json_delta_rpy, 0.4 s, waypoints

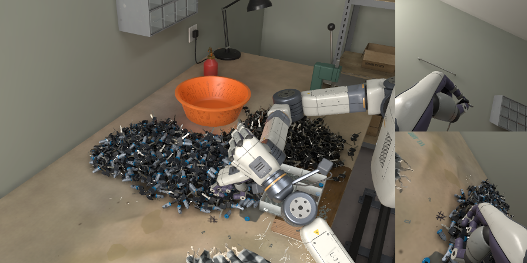R 540 66 70, 1 -19 -98, 100 4 0, 15, tips 17 26 106, 17 68 108, 6 43 74, -10 41 66, -21 39 60. L 500 212 421, 47 -88 5, -61 -36 -70, 0, tips 15 -38 124, 16 -52 125, 6 -45 63, -10 -43 56, -22 -42 50. Base. Camera 415 992 908, 20 -82 -54, -97 -24 1

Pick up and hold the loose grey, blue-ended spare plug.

{"right": {"position": {"x": 0.6, "y": 2.0, "z": -4.0}, "rotation": {"roll": 0.1, "pitch": -2.0, "yaw": 1.8}, "grip": 0.10, "thumb": {"thumb_x": 0.5, "thumb_y": 4.0, "thumb_z": -0.5}, "index": {"index_x": 0.5, "index_y": -3.0, "index_z": -1.0}, "middle": {"middle_x": 0.0, "middle_y": 0.1, "middle_z": -0.1}, "ring": {"ring_x": 0.0, "ring_y": -0.1, "ring_z": -0.5}, "little": {"little_x": 0.3, "little_y": 0.0, "little_z": 0.1}}, "left": {"thumb": {"thumb_x": 5.1, "thumb_y": -25.2, "thumb_z": -11.1}, "index": {"index_x": 6.0, "index_y": 26.8, "index_z": -14.0}, "middle": {"middle_x": 0.0, "middle_y": 0.0, "middle_z": -0.1}, "ring": {"ring_x": -0.4, "ring_y": 0.5, "ring_z": -0.2}, "little": {"little_x": 0.4, "little_y": 0.0, "little_z": -0.1}}}
